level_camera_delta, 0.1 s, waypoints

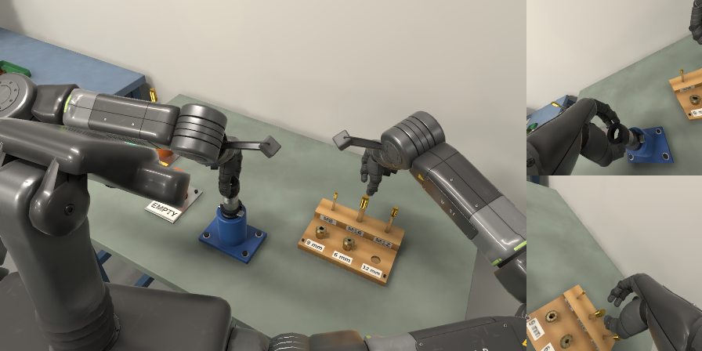R 230 551 565, 0 100 0, 13 0 99, 23, tips 15 28 124, 24 65 125, 6 65 125, -10 40 66, -21 39 59. L -58 528 540, 0 100 0, -13 0 -99, 33, tips 14 -23 124, 24 -71 125, 6 -71 125, -11 -43 56, -22 -42 51. Camera 710, 1 69 73, 100 -2 0

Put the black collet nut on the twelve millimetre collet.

R501500500500500499500t499499500i500499500m500501500r500499500l499501498 L500507500500501500486t503477494i499511497m501510497r500500500l500500500
